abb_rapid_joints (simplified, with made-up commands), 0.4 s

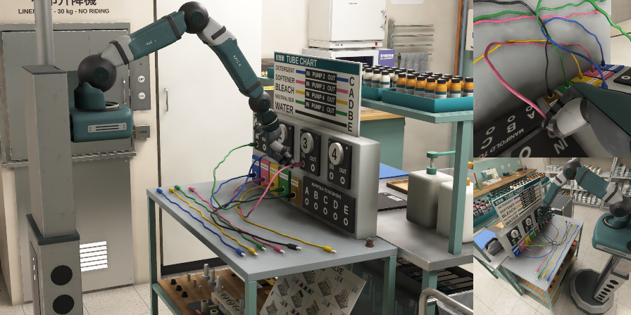R joints 2 56 91 8 -113, 687 -60 177, 53 -58 -62, 1 74 -68, 0, tips 16 36 124, 16 53 125, 7 44 71. Torso joints 880. Camera -388 -2023 707, 40 89 -22, 91 -41 0
MoveAbsJ [2.1,55.6,90.6,8.1,-112.7], v10, fine, tool0;
g_MoveTo 0.0;
Set_thumb [15.5,36.5,123.7];
Set_index [16.4,53.5,125.3];
Set_middle [6.7,44.0,71.0];
Set_torso [879.5];

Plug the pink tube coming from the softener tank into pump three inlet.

MoveAbsJ [2.1,56.0,89.8,8.6,-113.1], v10, fine, tool0;
g_MoveTo 0.1;
Set_thumb [19.2,70.2,107.0];
Set_index [23.5,18.8,105.5];
Set_middle [6.7,44.1,66.9];
